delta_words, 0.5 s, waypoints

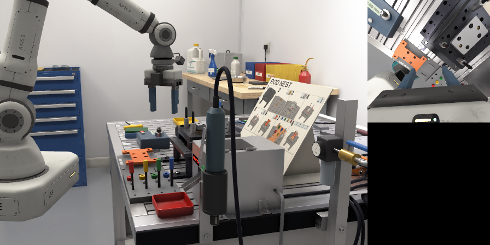R -63 203 1157, 0 100 0, 86 0 -51, 68. Camera 1190, 0 21 98, 100 1 0

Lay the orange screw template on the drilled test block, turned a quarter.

R left 62 down 81 away 35 ccw 32
